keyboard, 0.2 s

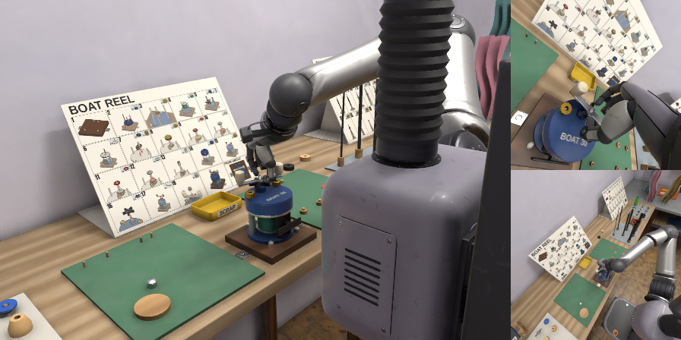R -5 311 782, 0 100 -1, -45 1 89, 15, tips 14 20 91, 14 58 91, 6 37 62, -8 34 56. Base. Camera 429, -2 35 94, 100 5 0

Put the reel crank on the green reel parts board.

> f2
